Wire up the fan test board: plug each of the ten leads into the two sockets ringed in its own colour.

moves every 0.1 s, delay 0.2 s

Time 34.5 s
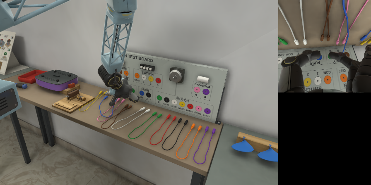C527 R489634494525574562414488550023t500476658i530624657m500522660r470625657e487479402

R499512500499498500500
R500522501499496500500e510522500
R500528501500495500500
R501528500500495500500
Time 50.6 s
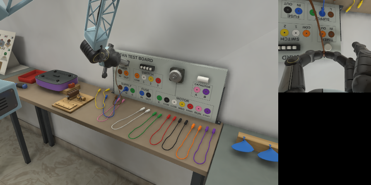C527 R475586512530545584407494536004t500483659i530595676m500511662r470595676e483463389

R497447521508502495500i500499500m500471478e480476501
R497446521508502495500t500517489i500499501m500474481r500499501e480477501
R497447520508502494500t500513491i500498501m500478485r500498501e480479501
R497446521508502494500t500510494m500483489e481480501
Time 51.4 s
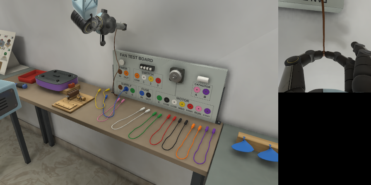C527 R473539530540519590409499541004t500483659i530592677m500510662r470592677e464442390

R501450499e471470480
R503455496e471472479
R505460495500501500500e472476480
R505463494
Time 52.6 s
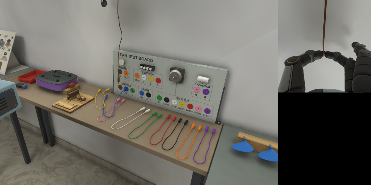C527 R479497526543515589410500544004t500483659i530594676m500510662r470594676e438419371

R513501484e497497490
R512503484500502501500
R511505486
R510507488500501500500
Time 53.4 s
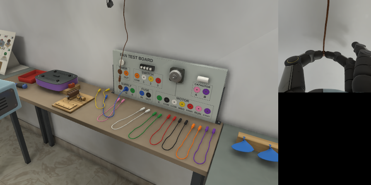C527 R488499514547517587412500547004t500483659i530594676m500510662r470594676e436418364

R506525494500501500500
R504527495
R502530496e525515506
R503533496500501501500e528518507
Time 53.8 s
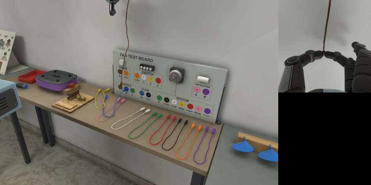C527 R491508511548518586413501548004t500483659i530594676m500510662r470594676e443421364

R502537497e531521509
R500538497499500501500e528521510
R497536492496500502500e517514506
R496533484493500503500
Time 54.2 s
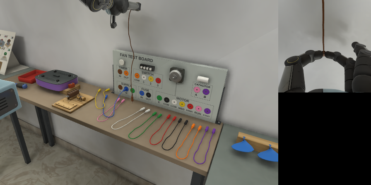C527 R492523509548518586413500549004t500483659i530594676m500510662r470594676e457430368

R494530478491500505500t500512492m500482488
R493531476489500507500t500511493m500483489
R494534475488500507500t500513492m500480487e490492496
R493536475487500507500t500515490m500477484e494495498
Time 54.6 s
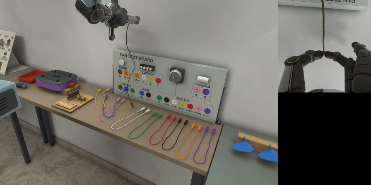C527 R490535504547527584413501549004t500483659i530594676m500510662r470594676e458431368

R494541475487500507500t500517489m500474482e498499502
R494544477487500507500t500518487m500472479e501501506
R493548480487500508500t500520486m500469476e505505511
R493551482487501508500t500521485m500468475e508508516
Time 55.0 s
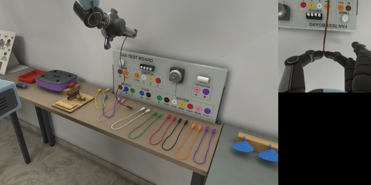C527 R488551493544545578413501549004t500483659i530594676m500510662r470594676e456429367

R491554487488500507500e513514523
R489554496490500506500e517519529
R484552507493500505500e521526535
R481550515495500504500e522531539
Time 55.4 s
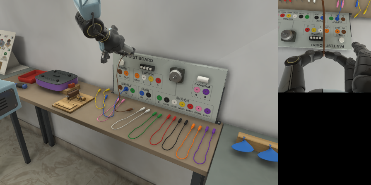C527 R485572486539561569413500549004t500483659i530594676m500510662r470594676e460434373

R478549518496499503500e522535541
R476549517497499503500e521537540
R475549515497500503500e519540539
R475549515498500503500e517542538
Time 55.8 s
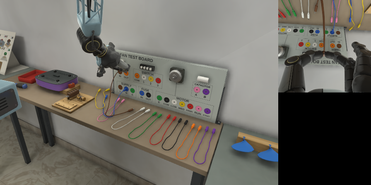C527 R477593490534569564412499548004t500483659i530594676m500510662r470594676e470447388

R475549515498500503500e515543537
R476548516498499502500e512545537
R477548518498499502500e509545537
R482546522498499502500e505543536
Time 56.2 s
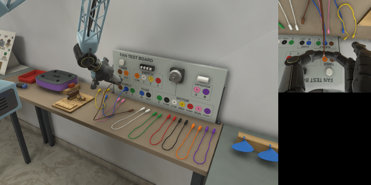C527 R467614496531572562412497548004t500483659i530594676m500510662r470594676e477464404

R493539530497500501500e498535534
R504528536497500499500e490523533
R511515536496500496500e480508534
R513505533495499493500e473498534
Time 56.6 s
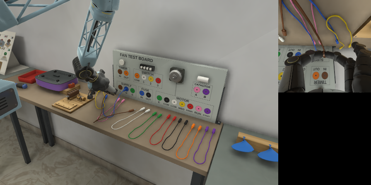C527 R460634508529575559412497547004t500483659i530594676m500510662r470594676e478484422

R514501528494500491500e470495533
R511500522495500492500
R506499513497500495500
hold
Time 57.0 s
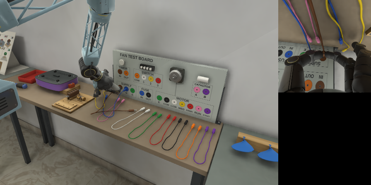C527 R466637520536576555412509546004t500483659i530594676m500510662r470594676e467483435

Rt500518488i500498501m500472480r500498501
Rt500515490i500494502m500477484r500494503
R501499500t500512493m500482489
R502499502500501499500t500511493i500499501m500483490r500498501
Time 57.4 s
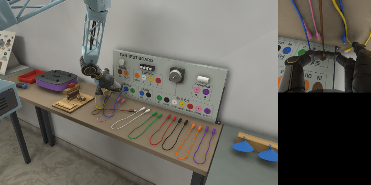C527 R467637522538576553412512546004t500483659i530594676m500510662r470594676e465482436

R504499504499502499500i500503499r500502499
R504499505499502500500
R504499506i500503499r500503498
R504499505
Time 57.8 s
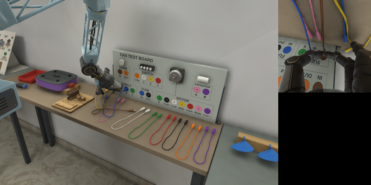C527 R468637523539575552413513547004t500483659i530591678m500510662r470590678e464482437

R503500506
R502500505
R503500506t500513492m500480487r500502500
R504500506t500515490i500501500m500477484
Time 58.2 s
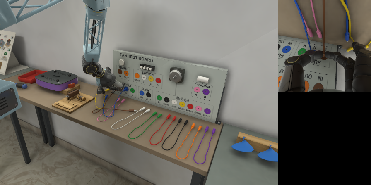C527 R469637525540576552413513548004t500483659i530594677m500511662r470593676e463482438

R503500505t500517489m500474482
Rt500518487m500472479e503502498
Rt500520486m500469476
Rt500521485m500468475
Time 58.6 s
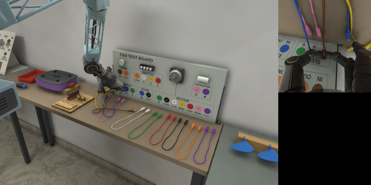C527 R470637527540576552413513548004t500483659i530595677m500511662r470595676e462482439

hold
hold
R501499501498502501500
R500498502496503502500
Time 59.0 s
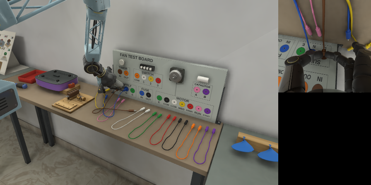C527 R470637527540576552413513548004t500483659i530595677m500511662r470595676e463483438

R500497502495504503500
R500498502496503502500
R501499503498502501500
R502500503
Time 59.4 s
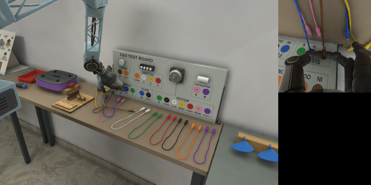C527 R470636527539579547414513550004t500483659i530595677m500510662r470595676e459480441

R502500503
hold
hold
hold
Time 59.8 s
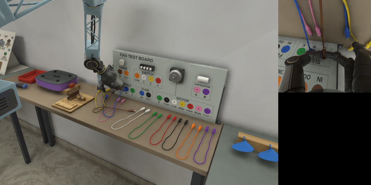C527 R470636528539580545415513551004t500483659i530595677m500510662r470595676e457479442

R502500503
R503500504
R503500504
hold
hold
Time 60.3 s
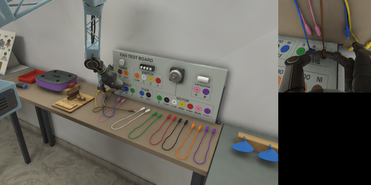C527 R470636528539580545415513551004t500483659i530595677m500510662r470595676e457479442

R501500501t500511493m500482489
R500501500t500499500m500499500
R499502498500498498500m500501500
R499502496499495496500t500499500
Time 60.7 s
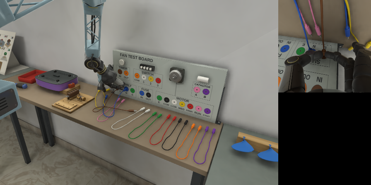C527 R470636528539580545415513551004t500483659i530595677m500510662r470595676e457479442

R498503493498491494500t500499500m500502500
R497504492498490492500t500498500m500502500
R497506493499490492500t500495500i500502499m500506500r500502499e505507500
R498506495500492494500t500494500i500515491m500508499r500515492
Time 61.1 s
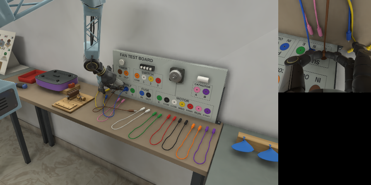C527 R470637527540578547412519543007t500482659i530595677m500512662r470595676e457480443

R500506496500496497500t500497499i500515491m500506498r500517491
R500508497499498498500t500505499i500527481m500495499r500525483
R499506500499499498500t500508499i500520486m500494499
Rr500511491
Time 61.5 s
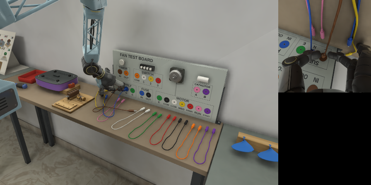C527 R470638525541576551410524535016t500478658i530612667m500517660r470614666e459482442

Rt500505500m500495500
Rm500495500
Rt500498500m500495500
Rt500504498i500499501m500494497r500499501
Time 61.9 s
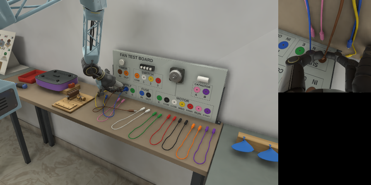C527 R469639525541576551410526535004t500485658i530624657m500512660r470625657e459483442

Rt500509495i500496504m500488493r500495504
Rt500513493i500492507m500484489r500491507
Ri500491507m500484490r500492506
R501501501i500491507r500492506
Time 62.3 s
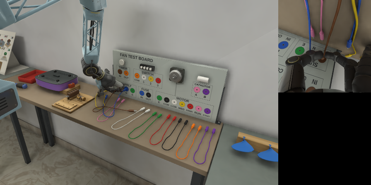C527 R469639525541576550410526535000t500485658i530623658m500508660r470621660e459482443

Ri500492507r500492505
R502501503r500492505
R503501505r500492505
R503501507i500492506r500492505
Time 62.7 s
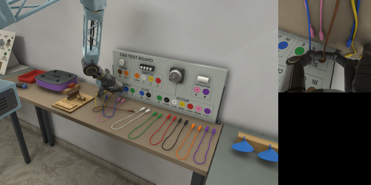C527 R469639525540576550410525535000t500486658i530620661m500508659r470610668e459482442

R504501508r500492505
R505501510r500491504
R506501511
R507501511i500492506r500495502
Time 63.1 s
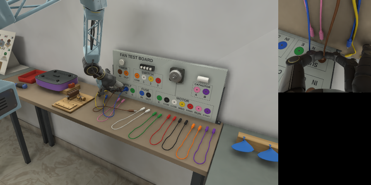C527 R470639526540577550409524535000t500486657i530619662m500508658r470601673e459482442

R507501512
R507502512
hold
hold
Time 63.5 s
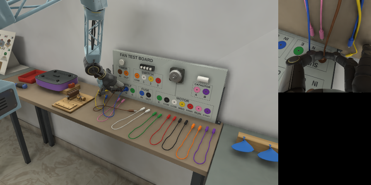C527 R470640527539577551409523535000t500486657i530619662m500508658r470595676e459483442

R505502509i500495504m500485492
R504501507t500505497i500496503m500491496r500508496
R503501506t500497500i500501499m500504500r500517491e497504505
R502501504t500491501i500505495m500512502r500523487
R501501502t500490501i500504497m500514502r500517489
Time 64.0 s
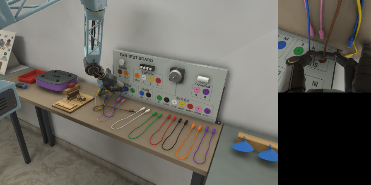C527 R470640527539577551409524535000t500486657i530619662m500508658r470599674e459483443

R500500500t500489502i500505496m500511502r500514489
R499499497t500491502i500504497m500504501
R497497495t500493501i500503497
R493493492t500499500i500503497
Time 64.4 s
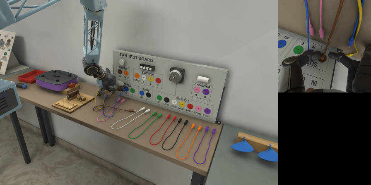C527 R470639527541576551410526535022t500477658i530625657m500522660r470621660e458483443

R490489488t500502500i500500499
R488488482t500503500i500499501e500486492
R487488476500501500500i500498502e503486489
R489488467501505502500e506485484
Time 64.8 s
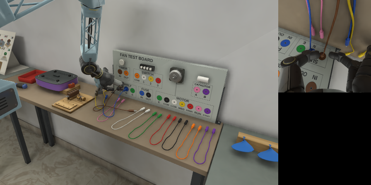C527 R467636523542576551410526535024t500474658i530626655m500522660r470624657e457480442

R493488461503509504500e509485481
R500489463505513506500e513488479
R506490470505515507500e515491479
R509491476506516508500e515494479
